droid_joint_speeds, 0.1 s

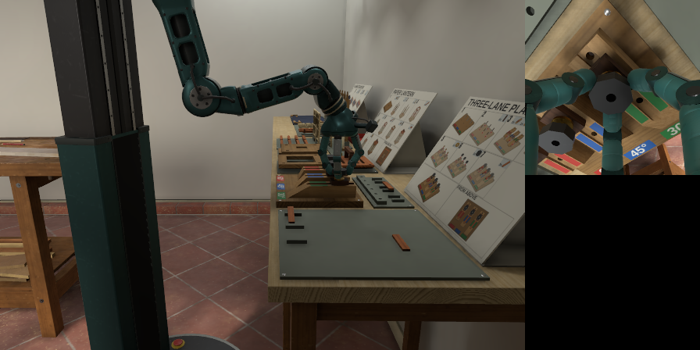R joints -16 6 100 7 -64 168, 467 120 80, 3 -1 -100, -89 -45 -3, 32, tips 0 -25 152, 21 12 153, -21 12 152. Torso joints 841. Base. Camera 495 -812 321, -23 94 -26, 97 24 -1

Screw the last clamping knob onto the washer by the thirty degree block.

[0.01, 0.00, 0.01, 0.01, 0.00, -0.01, 0.74, 0.000, -0.012, 0.002, 0.019, 0.005, 0.002, -0.018, 0.005, 0.000, 0.000, 0.000, 0.000, 0.00]
